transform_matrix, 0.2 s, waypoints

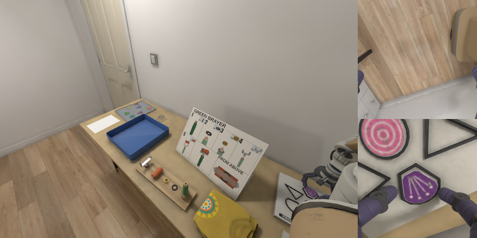R 61 -743 44, 0 0 -100, 99 -15 0, 48, tips 0 -32 146, 0 33 147. L 134 614 340, 0 0 -100, 0 -100 0, 126, tips 0 75 146, 0 -74 147. Base. Head -30 35. Camera 92 -45 675, 71 -41 -58, -50 -87 0
right matrix: 0.150 0.989 -0.001 0.061 0.989 -0.150 -0.003 -0.743 -0.003 -0.001 -1.000 0.044; gripper: 0.048; thumb: 0.000 -0.032 0.146; index: 0.000 0.033 0.147
left matrix: 1.000 0.000 -0.003 0.134 0.000 -1.000 0.000 0.614 -0.003 0.000 -1.000 0.340; gripper: 0.126; thumb: 0.000 0.075 0.146; index: 0.000 -0.074 0.147
base: 0.000 0.000 0.000
head: -0.521 0.612

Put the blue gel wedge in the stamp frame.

right matrix: 0.150 0.989 -0.001 0.063 0.989 -0.150 -0.001 -0.727 -0.001 -0.001 -1.000 0.066; gripper: 0.043; thumb: 0.000 -0.029 0.146; index: 0.000 0.030 0.147
left matrix: 1.000 0.000 -0.003 0.134 0.000 -1.000 -0.002 0.614 -0.003 0.002 -1.000 0.340
